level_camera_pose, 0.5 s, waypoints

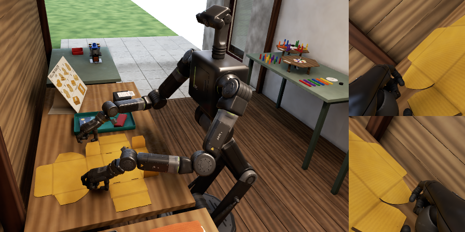R -426 881 1246, -21 97 -15, -78 -26 -56, 29, tips 10 16 107, 16 78 108, 6 44 75, -10 40 66, -21 39 59. L -302 877 911, -26 96 -3, 96 27 8, 28, tips 11 -17 107, 16 -78 108, 6 -43 74, -10 -40 66, -21 -39 60. Base. Camera 1728, 2 48 87, 100 -5 0
R394720561479597485422474444029t500500500i500500500m500500500r500500500l500500500 L424719478474596497596527508028t500500500i500500500m500500500r500500500l500500500 B500500500

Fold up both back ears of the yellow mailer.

R398716551479597484421474444030t517500500i499500500 L421716488474596498596526509029t515501500m500500501r500500501
